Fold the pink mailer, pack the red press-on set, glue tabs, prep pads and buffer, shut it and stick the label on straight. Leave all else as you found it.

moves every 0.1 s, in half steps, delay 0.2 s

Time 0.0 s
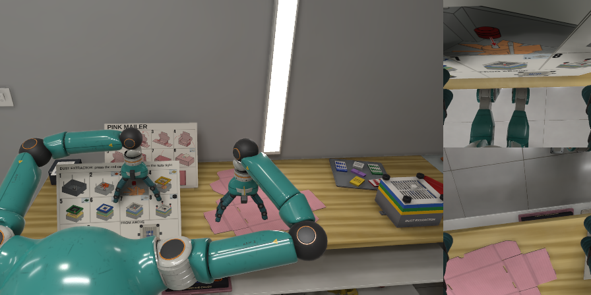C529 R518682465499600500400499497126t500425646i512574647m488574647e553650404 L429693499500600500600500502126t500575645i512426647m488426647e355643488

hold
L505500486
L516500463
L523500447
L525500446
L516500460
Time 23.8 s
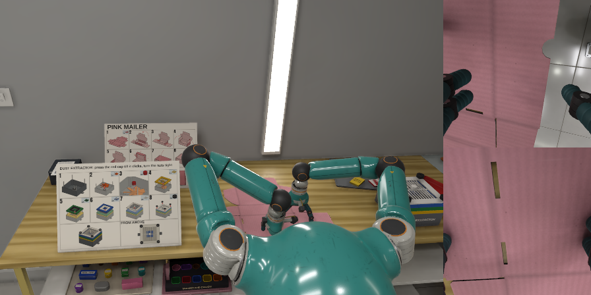C529 R575735524498600502401498489126t500424645i512575646m488575646e648661506 L548729488497596527510527404090t500554646i512447647m488447647e481646490

R503510494t500504502 L499502501
R503516494i500497501 L496512510501500501500
R503522494 L495526517504500501500
R503522494 L497536514507500501500
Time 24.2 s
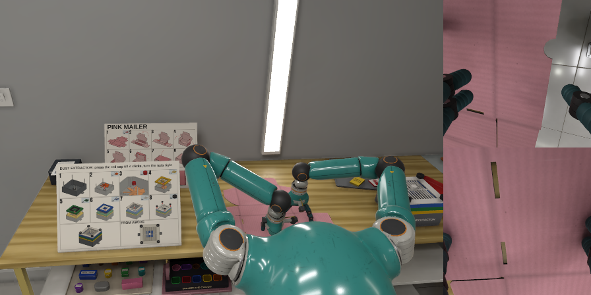C529 R575735524498600502401498489126t500424645i512575646m488574647e648661506 L547730488497596527510528404090t500554646i512447647m488447647e481646490

L499540507507500501500
Rt500505502 L500526503506500500500
Rt500506502
L500502506
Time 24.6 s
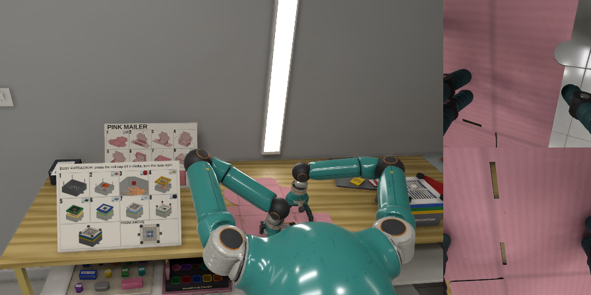C529 R575735524498600502401498489126t500423645i512575646m488574647e648662506 L547737491496595532510532406090t500554646i512447647m488447647e483652493

L499500513
Rt500507503i500497502 L499500516e494492497
L499500516
Rt500508503
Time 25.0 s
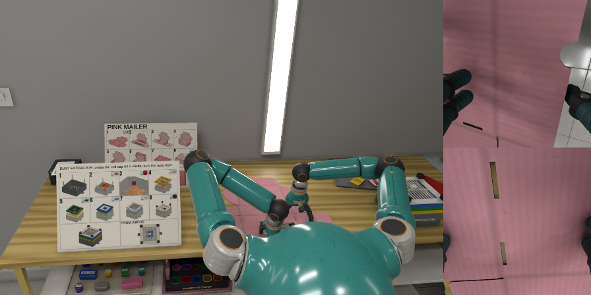C529 R575735524498600502401498489126t500423645i512575646m488574647e648662506 L547737492496595532510533406090t500554646i512447647m488447647e482653492

L499498504
Ri500496501 L500486506
Rt500508503m500498500 L500474508t500497500
L499466513t500496500
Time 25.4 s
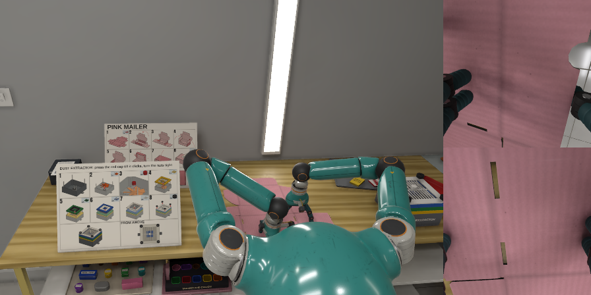C529 R575735524498600502401498489126t500424645i512575647m488574647e648662506 L547736493496595532510533406093t500557645i512447647m488447647e482651492

Rt500509503 L497462517497500500500t500495500
Ri500495502m500498501 L496466527484500499500t500493501
L496470538472500498500
Rt500509504 L496474552465500496500t500492501
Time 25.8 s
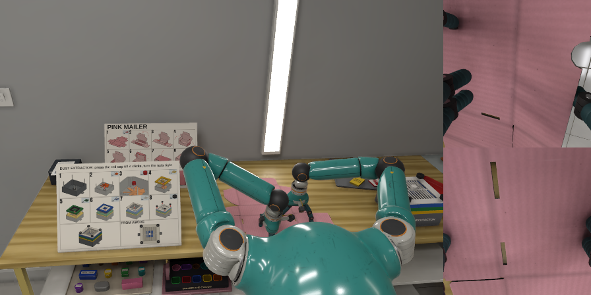C529 R575735524498600502401498489126t500424645i512575646m488574646e648662506 L546730495496595530509530405094t500558645i512447647m488447647e480648490

Rt500510504m500497502 L495478562463500495500t500490501
Ri500494502 L492484568473500496500
L492492571483500497500t500490501
L492504568t500491501e511512508
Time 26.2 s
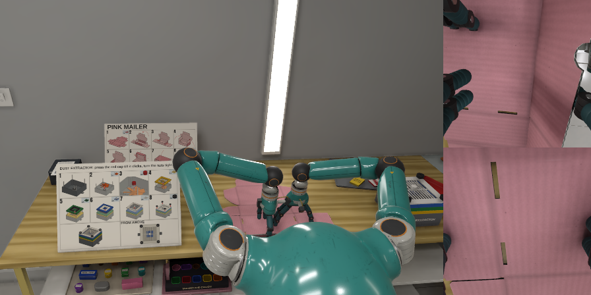C529 R575735524498600502401498489126t500424645i512575646m488575647e648662506 L545724507499600504510504401092t500556645i512447647m488447647e474649488

L492512562e516512510
Rt500511504i500494503m500496501 L494520555t500491501e511514508
L495524545
Ri500493503 L496516530
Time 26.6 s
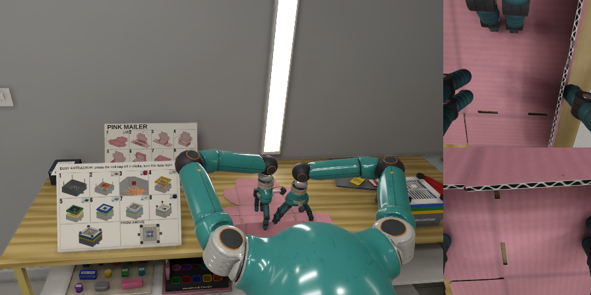C529 R575735524498600502401498489126t500424645i512575646m488575647e648662506 L544726517499600499510500400091t500555645i512447647m488447647e476651490

L497504511t500493501i500503500m500503500
L500492489507500501500t500494501i500511500m500511500
Rt500512504 L502482466513500501500t500495501
L506480448517500503500t500497500i500511499m500511499
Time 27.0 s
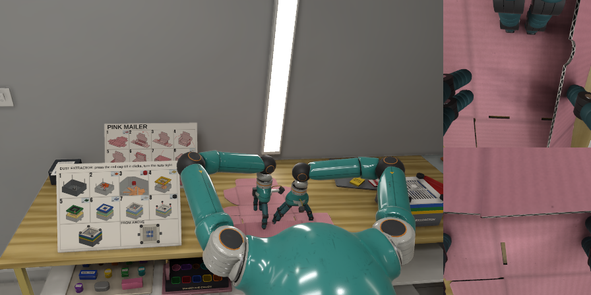C529 R575735524498600502401498489126t500424645i512575646m488574646e648662506 L544727520499600501510501400090t500557645i512450647m488450647e476653490

Rt500512505 L508486440520500503500t500499500i500511500m500511500
L508498443521500501500t500501500i500512500m500512500
Ri500492503 L505506449520500503500i500512500m500512500e506478494
Rt500512504 L504512462516500501500i500512500m500512500e510486498
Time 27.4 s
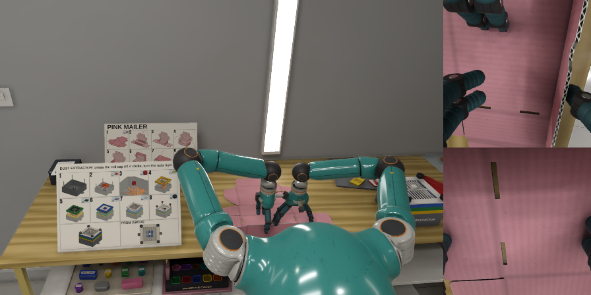C529 R575735524498600502401498489126t500424645i512575647m488574646e648662506 L545724510498599513510513401076t500555646i512462647m488462647e474648488

L504514473510500501500i500513500m500513500e511496503
Rt500512504 L504516479507500501500t500493500i500501500m500501500e511502506
Rm500496502 L504516482506500500500t500482499i500505498m500505498e510500504
L503518483506500500500t500493500i500504500m500504500e511506506
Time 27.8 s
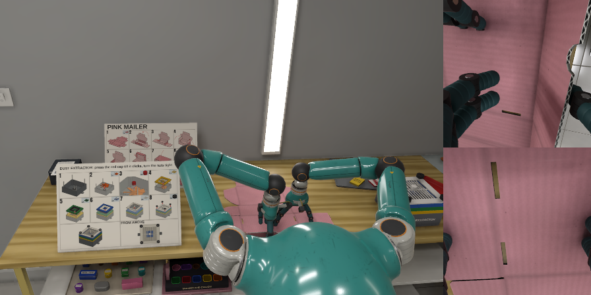C529 R575735524498600502401498489126t500424646i512575647m488574646e648662506 L546726502497597524510524403062t500556646i512476647m488476647e476645488

L501518482507500501500t500490500i500505500m500505500e510506507
L501518482507500501500t500488500
L503516483t500488500i500503500m500503500
Ri500491503 L501510490503500500500t500488500i500502500m500502500
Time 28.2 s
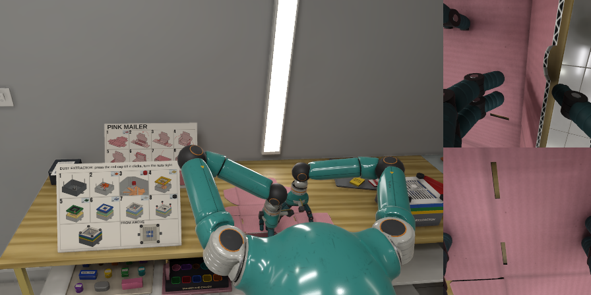C529 R575735524498600502401498489126t500425646i512575647m488574647e648662506 L546730498497596529510529405046t500542646i512480647m488480647e478646489

Rt500513504 Lt500488500
Lt500488500
Ri500491502 Lt500492498i500506498m500506498
Rt500513504 Lt500482492i500515494m500515494
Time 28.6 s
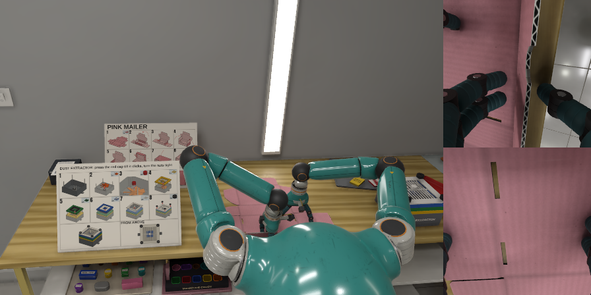C529 R575735524498600502401498489126t500424645i512575646m488574647e648662506 L546732496497595531510531406026t500525646i512482646m488482646e480647490

Lt500497499i500502500m500502500
Ri500491503 L500502503t500490498i500505499m500505499
L500502503499500501500t500506504i500491503m500491503
Li500493502m500493502
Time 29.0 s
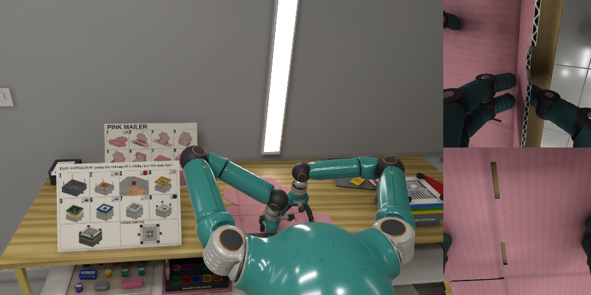C529 R575735524498600502401498489126t500424645i512574646m488574647e648662506 L546732496497595531510531406009t500515643i512489645m488489645e480647490

Ri500491504
hold
Rt500514504m500495501
R504508496t500513501i500487501m500490500 Lt500496500i500504500m500504500
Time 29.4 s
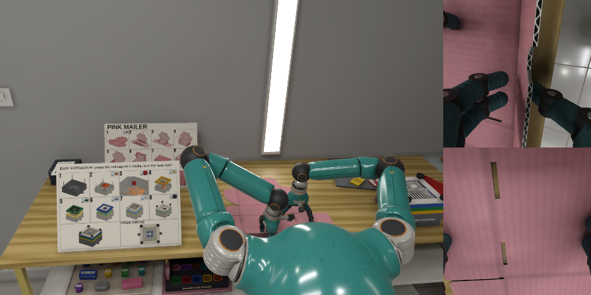C529 R575735524498600502401498489126t500425645i512574646m488574647e648662506 L546732496496595531509531405019t500519645i512483646m488483646e480647490

R506484497t500514501m500487500
R517458505i500488500m500488500e515474490 Lt500496500i500505500m500505500e500500500
R537436519t500507499i500490499m500489499e534464480 L500500500t500496500i500505500m500505500
R551432525t500505499i500490499m500489500e541468475 Lt500496500i500505500m500505500
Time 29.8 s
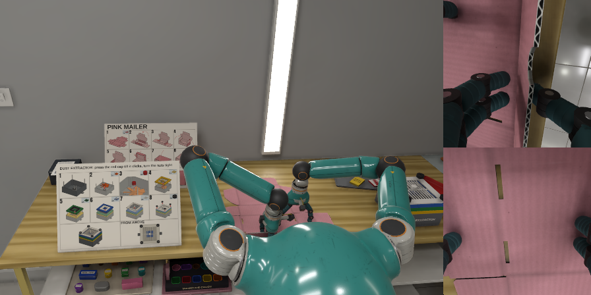C529 R576732524498600501401498489109t500436646i512563647m488564647e649661506 L546732496496595531509531405013t500516645i512486646m488486646e480647490

R553440526t500505500i500489500m500488500e538472475 Lt500496500i500505500m500505500
R546452533499500499500t500506500i500488500m500487499e525482483 L501490496t500501500i500505500m500505500
R536462543t500507500i500488495m500488495 L503468489i500505500m500505500
R535464556t500508500i500488492m500488490 L501448493493500499500t500498499i500501499m500501499
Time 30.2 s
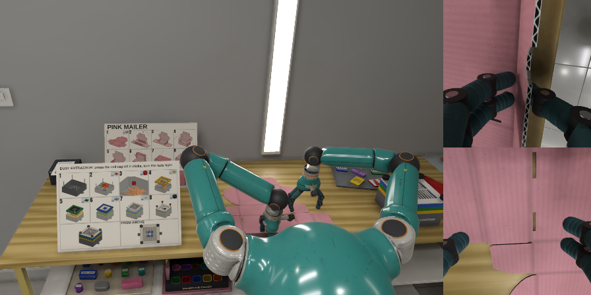C529 R587717531498600501401498489088t500444646i512549647m488548646e658653500 L546731496496595531509531405004t500512645i512492647m488492647e480647490

R541458570t500509500i500487485m500487486 L499432507480500497500t500491497i500504498m500504498
R542456577t500509497i500488488m500489489 L497426520473500496500t500484493i500509495m500509495
R542458580499502501500t500509493i500490492m500490493 L499424524473500496500t500481491i500513494m500513494
R538468573496502510500t500509489i500497497m500497497 L499424524475500497500t500483492e490478485
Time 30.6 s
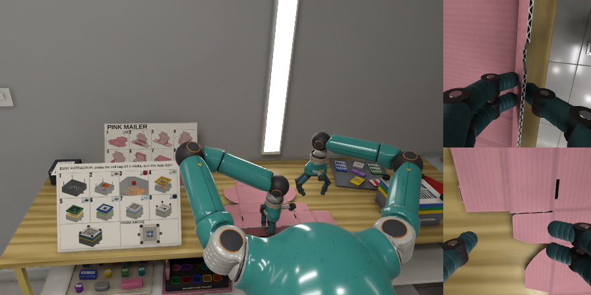C529 R596708545498600500401498489060t500454645i512532633m488531633e657652500 L546717496498598519510519402000t500510645i512494646m488494646e475641485

R528486560490504521500t500512486i500496499m500496499 L499424524479500499500m500513494e496478487
R516504541489506528500t500511490i500497500 L497428523482500499500e503482491
R503516525489506531500t500509494 L496434521482500499500i500513494
R497522514488506533500t500503501i500499500 L499452516487500499500
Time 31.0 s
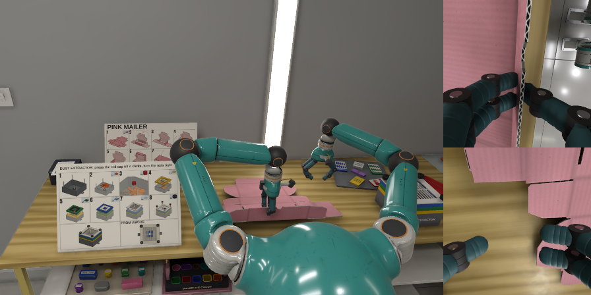C529 R601704558483598494402483492041t500468631i512527630m488526630e656655502 L546701501499600502510502401000t500509644i512494646m488494646e473636483

R496526510488506533500i500495499m500495499 L502480507
R496526507488506533500t500500499i500499500m500500501
R496526507488506533500t500502498m500501500e508532500
R493526507488506533500e503532506
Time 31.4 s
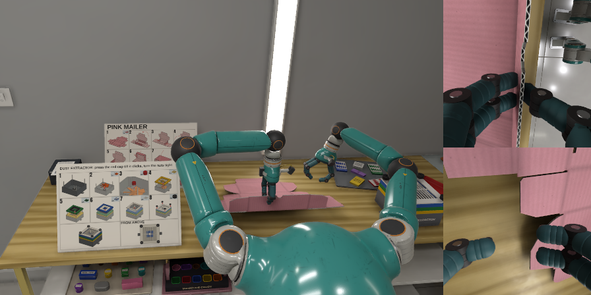C529 R600709561459590486409459499034t500471631i512523630m488523630e658663502 L546694503500600497510497401000t500509644i512494646m488494646e474635482

R493526507486506534500t500502500i500501500m500501500
R494530506485504533500i500501500
R494524509488504533500 L500496500
R493528507488506533500
